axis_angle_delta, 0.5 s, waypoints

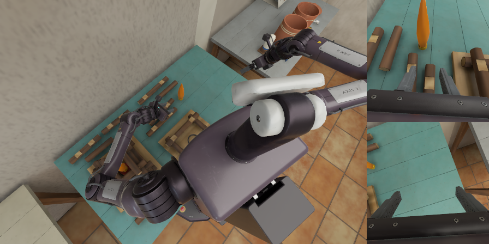R 361 -481 266, 43 5 -90, 3 -100 -4, 110. L 458 -27 92, 21 -73 -65, -96 -28 0, 46. Base. Camera 52 187 964, 30 -25 -92, -54 -84 5

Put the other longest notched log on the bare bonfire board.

right position: 0.0 0.0 0.0
left position: 18.3 3.2 -3.2; rotation: -0.50 -0.18 0.85 1.7
base: 0.0 0.0 0.0
